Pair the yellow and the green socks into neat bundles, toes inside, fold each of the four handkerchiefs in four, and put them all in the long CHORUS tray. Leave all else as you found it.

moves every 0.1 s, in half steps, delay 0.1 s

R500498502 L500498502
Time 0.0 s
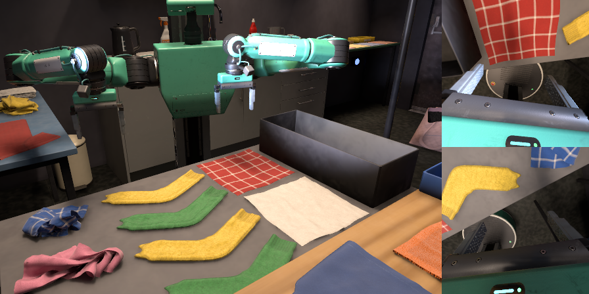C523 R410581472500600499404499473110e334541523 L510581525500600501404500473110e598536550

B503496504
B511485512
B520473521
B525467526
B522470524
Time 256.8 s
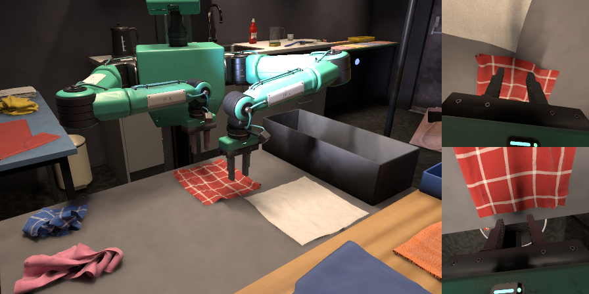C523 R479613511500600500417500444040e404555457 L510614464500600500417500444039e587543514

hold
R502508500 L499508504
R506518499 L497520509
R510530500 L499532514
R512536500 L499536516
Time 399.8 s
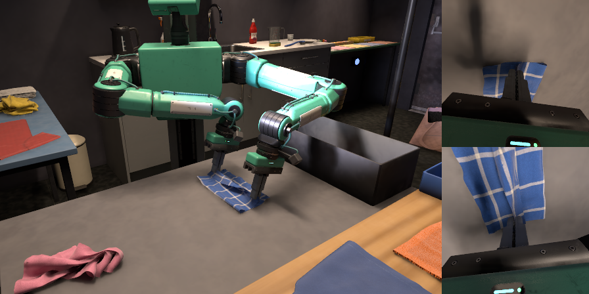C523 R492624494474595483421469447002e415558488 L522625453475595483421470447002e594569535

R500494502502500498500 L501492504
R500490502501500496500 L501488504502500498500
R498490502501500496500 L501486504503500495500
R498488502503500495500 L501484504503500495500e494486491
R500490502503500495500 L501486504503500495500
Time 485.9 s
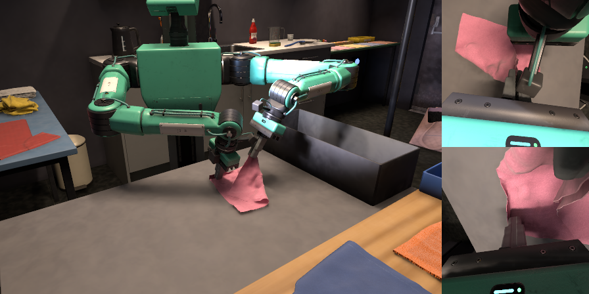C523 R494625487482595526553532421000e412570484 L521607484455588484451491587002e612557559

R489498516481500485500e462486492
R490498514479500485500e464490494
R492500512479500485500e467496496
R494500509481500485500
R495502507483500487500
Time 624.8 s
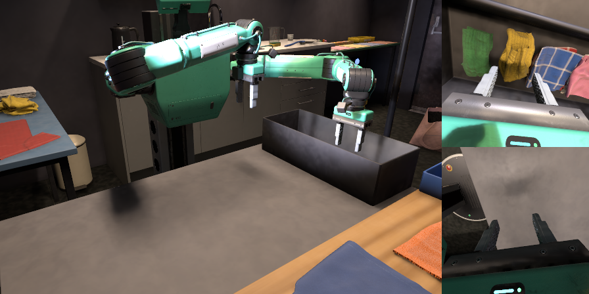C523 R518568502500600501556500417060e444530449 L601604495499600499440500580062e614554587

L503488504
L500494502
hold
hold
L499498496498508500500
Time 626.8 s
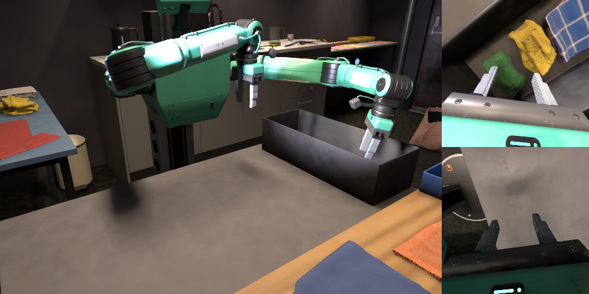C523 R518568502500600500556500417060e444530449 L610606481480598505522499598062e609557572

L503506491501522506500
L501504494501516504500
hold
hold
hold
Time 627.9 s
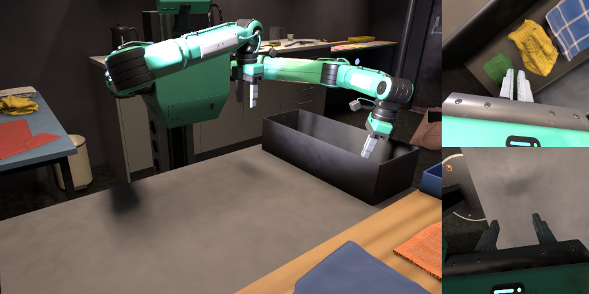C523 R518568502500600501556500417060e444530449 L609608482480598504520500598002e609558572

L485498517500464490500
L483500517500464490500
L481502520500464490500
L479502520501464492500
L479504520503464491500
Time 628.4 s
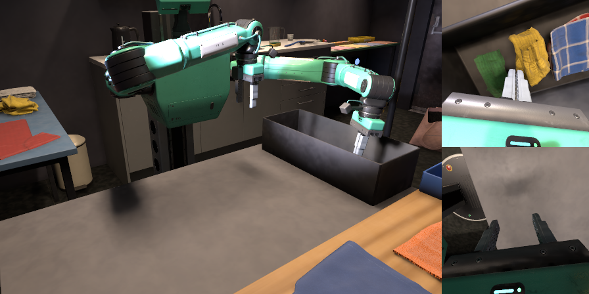C523 R518568502500600501556500417060e444530449 L605608487489599499487500599002e612558580

L479508518503464491500e504492511
Re500508500 L478510516505464491500e501494508
L480508516505464493500
L480512516503468493500
L482522515503472495500
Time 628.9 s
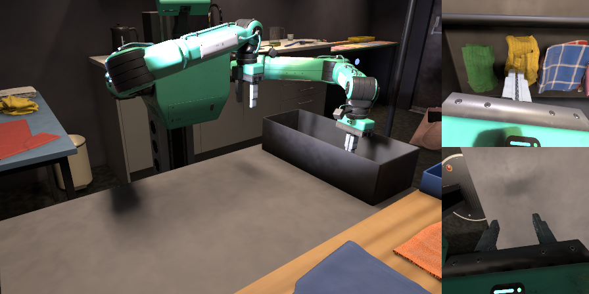C523 R518567502500600501556500417060e444530449 L600610491497600499456500590002e613557584

L488522510502478498500
L493518505502486498500
L494508503502492498500
hold
L498498500500500500500
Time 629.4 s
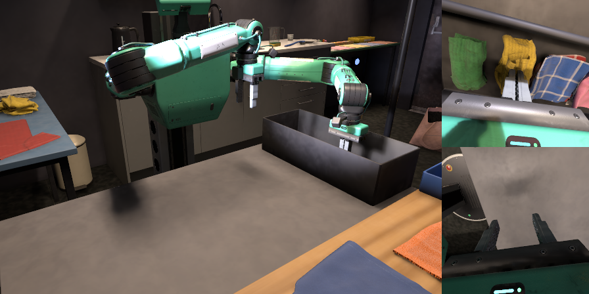C523 R518568502500600501556500417060e444530449 L598616493500600500441500581002e613559585

hold
hold
L498502502
L500508502
L501516504
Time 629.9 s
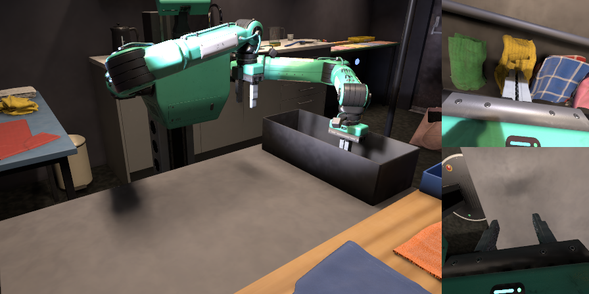C523 R518568502500600501556500417060e444530449 L598616493500600500441500581002e613559585

L503520504
L503520504
L502516502498500500500
L500512502
L500506502
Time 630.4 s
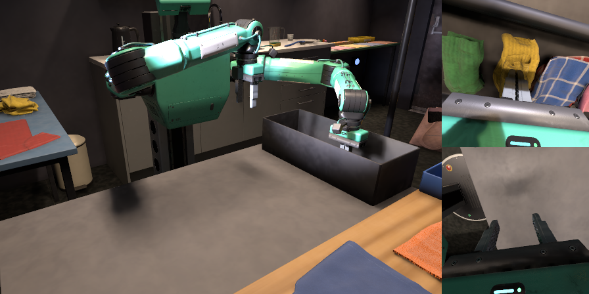C523 R518568502500600501556500417060e444530449 L599621494500600500441500581002e613561586

L498502502
L498500500
hold
hold
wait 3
L500498498500500500537
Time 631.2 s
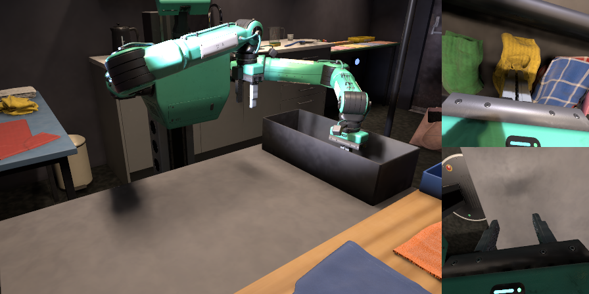C523 R518568502500600501556500417060e444530449 L599622494499600499441500581002e613562586

L501498496502500498500
L503498493
L503498493
L501498496
hold
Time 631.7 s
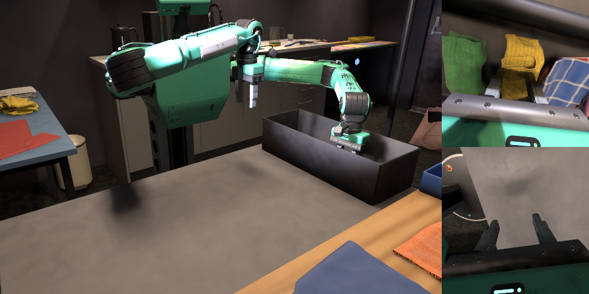C523 R518568502500600501556500417060e444530449 L600622493500600500441500581039e613562585

hold
L498480500
L498458500
L498436502e500470498
L501422506500502500500
L504416509
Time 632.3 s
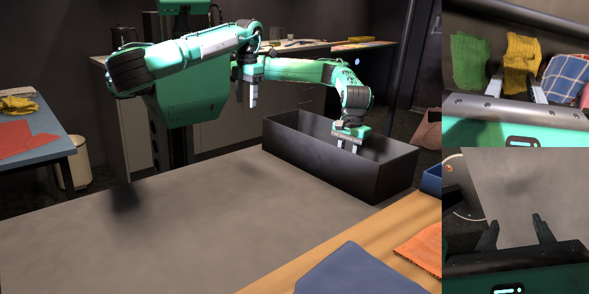C523 R518568502500600501556500417060e444530449 L600615493500600500441500581039e613559585

L507420515500502500500
L509416515500502500500
L507416519
L504418524500502500500e500464514
L503420530
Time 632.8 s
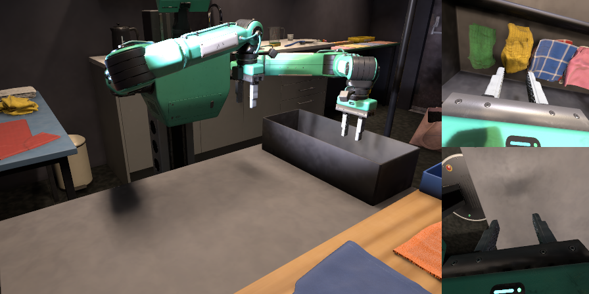C523 R518568502500600501556500417060e444530449 L603592497500600500443500582039e614549589

L500422536500502500500
L499424539
L496434537
L498444533
L499458527502502500500
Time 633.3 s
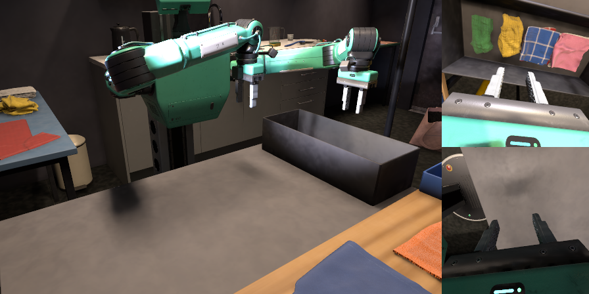C523 R518568502500600501556500417060e444530449 L604575505500600499444500583039e614543594

L497470519
L498484511
hold
hold
hold
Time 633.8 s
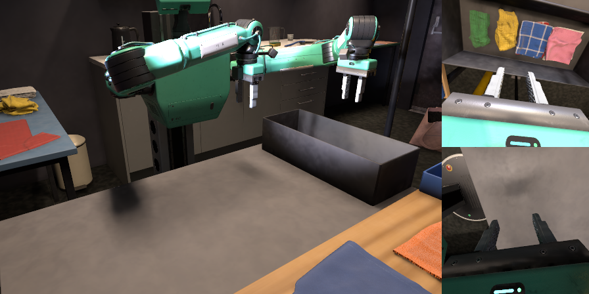C523 R518568502500600501556500417060e444530449 L604569509500600500444500583039e614542597

L492488514500500500540e498482513
L489478528e497470531
L484466548
L480464558
L479466567
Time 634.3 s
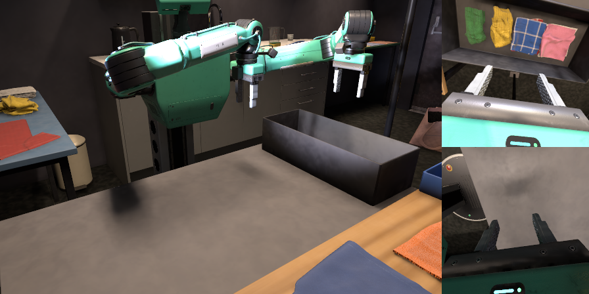C523 R518568502500600501556500417060e444530449 L601564517500600500444500583079e614537605

L478470569498500500500
L476474569
L473478568
L475482563
L477486555e495500541
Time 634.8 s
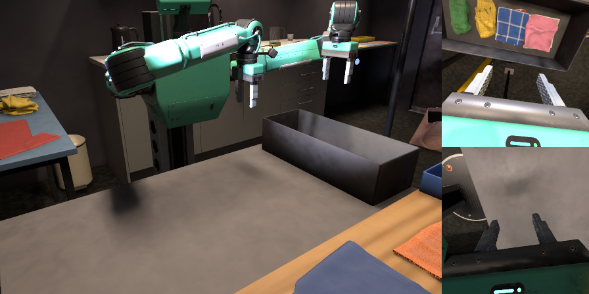C523 R518568502500600501556500417060e444530449 L597558533500600499444501583079e614538616

L483490542
L487492531
L493496516
hold
hold
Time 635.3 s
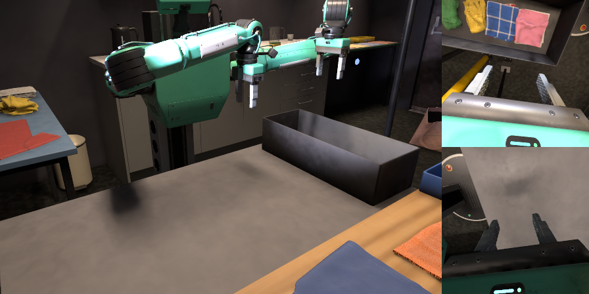C523 R518568502500600501556500417060e444530449 L594556541500600499444501583079e613539624

hold
hold
hold
hold
hold
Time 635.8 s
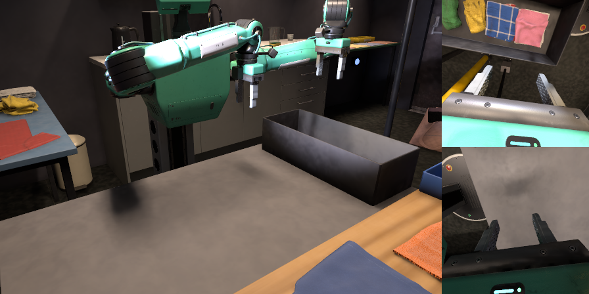C523 R518568502500600501556500417060e444530449 L594556541500600499444500583079e613539624

hold
hold
hold
hold
hold
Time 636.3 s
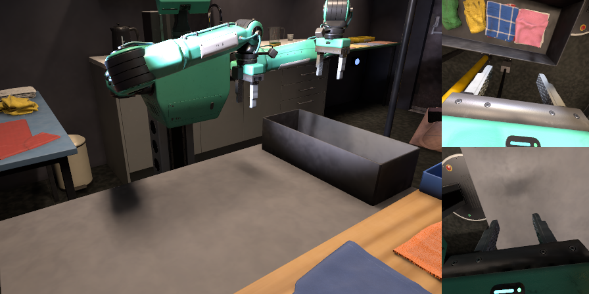C523 R518568502500600501556500417060e444530449 L594556541500600499444500583079e613539624

done
